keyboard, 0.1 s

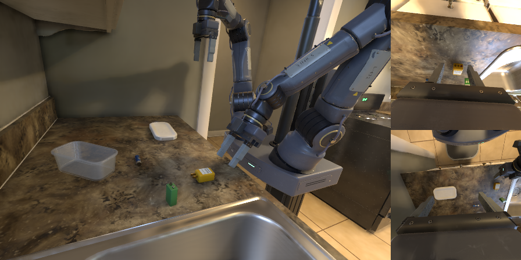R 26 -27 759, 0 100 0, 40 0 -92, 110. L 118 252 497, -49 85 -21, 41 0 -91, 56. Camera 307, 3 33 94, 100 -9 0

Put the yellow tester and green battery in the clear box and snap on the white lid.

-
